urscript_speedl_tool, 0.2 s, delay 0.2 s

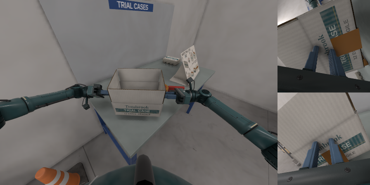R 132 320 388, -100 1 7, 7 27 96, 24. L -139 322 404, 100 1 -6, 3 76 65, 24. Base. Camera 478, 0 62 79, 100 0 0

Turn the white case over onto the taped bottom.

speedl(in_tool([-0.092, 0.039, 0.003, 0.02, -0.02, 0.01]), a=5) # right
rq_move(200) # right
speedl(in_tool([0.058, 0.081, 0.001, 0.00, 0.00, 0.00]), a=5) # left
rq_move(199) # left
set_base([0.000, 0.000, 0.00])
